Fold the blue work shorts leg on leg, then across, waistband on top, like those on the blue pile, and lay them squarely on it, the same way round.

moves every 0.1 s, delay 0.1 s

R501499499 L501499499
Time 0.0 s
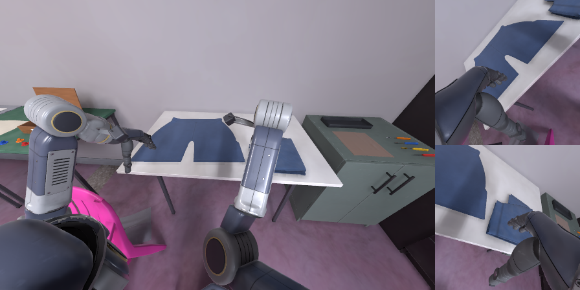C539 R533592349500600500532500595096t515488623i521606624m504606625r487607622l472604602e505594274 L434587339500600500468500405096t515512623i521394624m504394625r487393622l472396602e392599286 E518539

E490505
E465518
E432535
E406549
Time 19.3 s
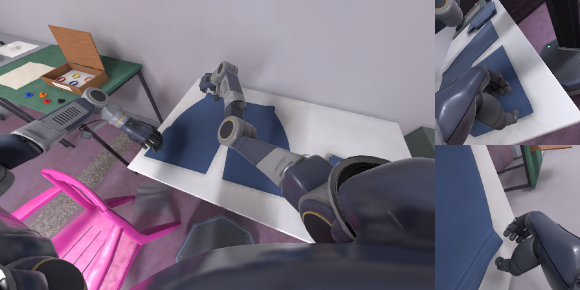C556 R489629424516585551405500530042t515518624i521576626m504575625r488576622l472578609e513589316 L428630331507600498405507530038t515479624i521427625m504426625r488424622l472422609e383565272 E485556

Lm500499500
hold
R501499498
R501498498
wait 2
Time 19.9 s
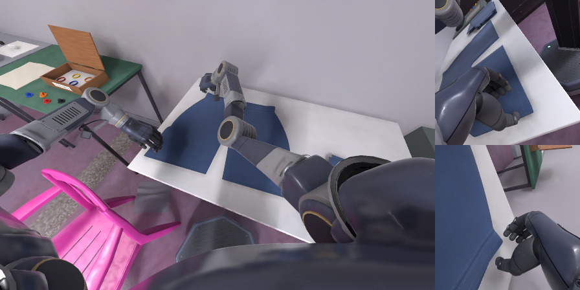C556 R489629424516585551405500530042t515518624i521576626m504575625r488576622l472578609e513589316 L428630331507600498405507530042t515482624i521425625m504425625r488424622l472422609e383565272 E485556

hold
R499501499 L499501499
R497502500 L497502499
R497502501 L496503499
R498502501 L497503499
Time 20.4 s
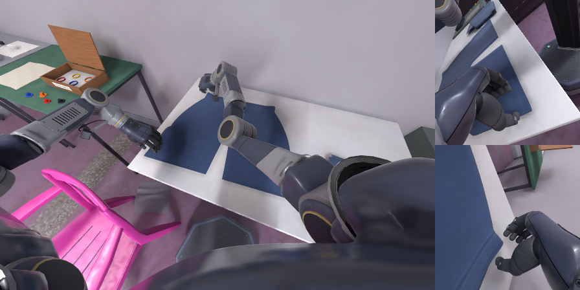C556 R488629424516585551405500530042t515518624i521576626m504575625r488576622l472578609e513589317 L427631331507600498405507530042t515482624i521425625m504425625r488424622l472422609e383565272 E485556

R499504499 L498503499
R500505499 L500504499
R501506498 L501505499
R502506498 L501504499
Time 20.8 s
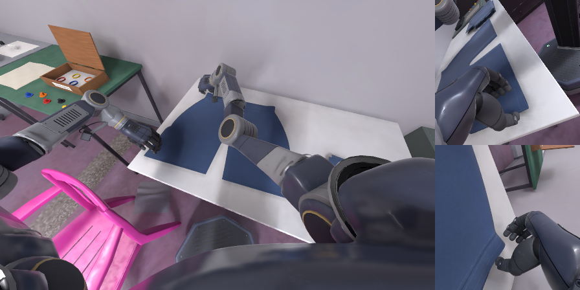C556 R487632424516585551405500530042t515518624i521576626m504575625r488576622l472578609e514588317 L426633331507600498405507530042t515482624i521425625m504425625r488424622l472422609e383566271 E485556

R501505499 L501504499e502500503
R501505499 L501504499
R501505499 L501504500
R501505498 L501504499
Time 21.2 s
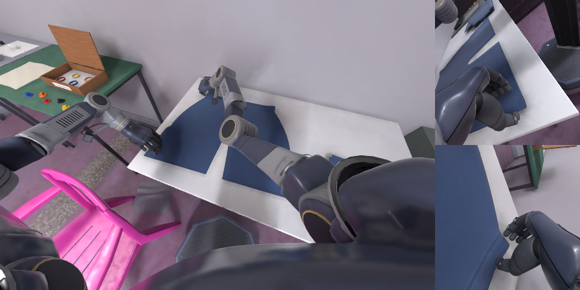C556 R487634424516585551405500530042t515518624i521576626m504575625r488576622l472578609e515589317 L426635331507600498405507530042t515482624i521425625m504425625r488424622l472422609e383566272 E485556

R501503498
hold
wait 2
L501501500
R500502498 L501502500
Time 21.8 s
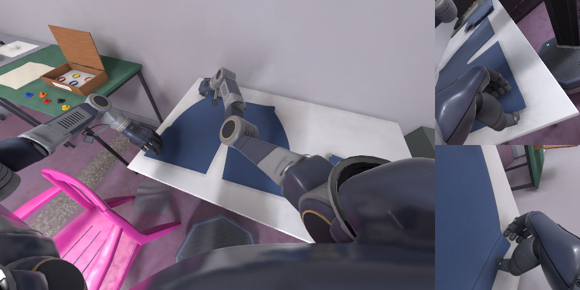C556 R487635424516585551405500530042t515518624i521575625m504575625r488576622l472578609e515590317 L426635331507600498405507530042t515482624i521425625m504425625r488424622l472422609e383567272 E485556

R500503498 L501503499t499500500
R500504497 L500504499
Ri501500500
hold
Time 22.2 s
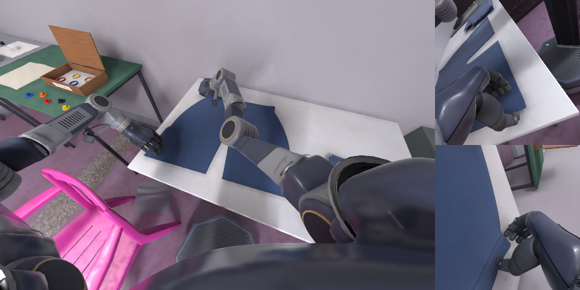C556 R487636425516584551405500530042t515518624i520575625m504575625r488576622l472578609e515590317 L426636332506600498405506530042t515482624i521425625m504425625r488424622l472422609e383567273 E485556

R500504498499500500500
Lt499500501
R501503498r500497500l501497500 Lt499498500i500502500m500502500r500502500l500503500
R502503498500500500500t501507499i501497500m500498500r500494500l501494500 L502503499500500500500t500494500i500503500r500506500l500506500
R502503497500500501500t501515497i501493499m500496499 Lt501486497i500508499m500504499l500506500
R503502497500499502500t502524494i500487498m500493498 L503502498500501501500t502475494i500512498m500506499r500505500l500505500
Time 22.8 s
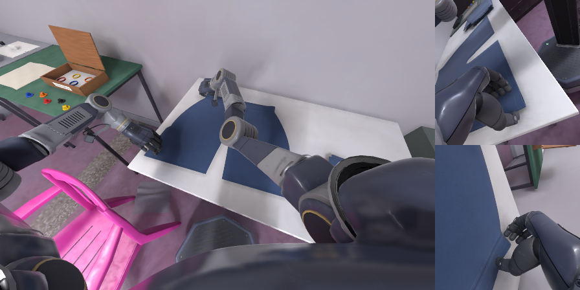C556 R487636425515584551405499531041t515519624i520576625m504575625r488573622l473576609e515591317 L426636332505600498405506530040t515481624i521427625m504426625r488426622l472424609e383567273 E485556

Rt503527492i500484497m500492498r499497500l500497500 L504502498t502472492i500514497m500508498r500503500l500503500
R504501498500500501500t502520493i500486497m500492498r499496500l500496500 L503500498t502480494i500512497m500508499r500504500l500504500
Rt501511497i500490498m500493499r500495500l500494500 L502500498t500491498m500506499r500506500l500505500
R503500498t500502501m500495500r500494500l500494500 L502499499t500499501i500505499m500504500r500506500l500506500
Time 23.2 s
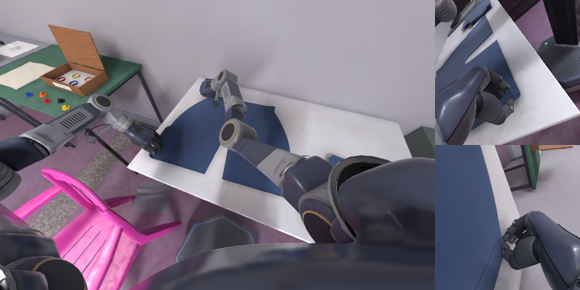C556 R488636424513585552405496530002t517547617i520561623m504566623r487568622l473571609e514592316 L427636331504600498405505531004t517455618i521439623m504434623r488432622l472430609e383567272 E485556

R503500498t500499502i500495500r500495500l500495500 L503499499t500501501r500505500l500505500
R503500498t499498502m500498501r500495500l500495500 L503500498t500502502i500504500m500502501r500504500l501504500
R503501498t499498502m500498501r500496500l500496500 L503500498r500503500l501503500
R503501498t499498501r500496500l500496500 Lt500499500m500502500r500503500l500503500
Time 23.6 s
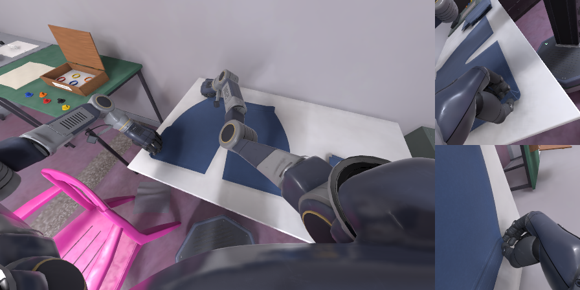C556 R489636424513585552405496530000t517546619i520561624m504561623r487562622l473564609e514592315 L428636331504600498405505531002t517456620i521441623m504438623r488439622l472436609e383567272 E485556

R503501498t500500501i500495499m500498500 L502500499t500495499i500505499m500503500r500503500l500503500
R503501498t500502500m500498500r500497500l500498500 L503500499t500495498
R504501498t500505499i500494499m500497500l500498500 Lt501492497i499507498m500503499r500502500l500502500
Rt501509496i500491497m500496499r500498500l500498500 L503500498t501487495i499510497m500505499r500502500l500502500
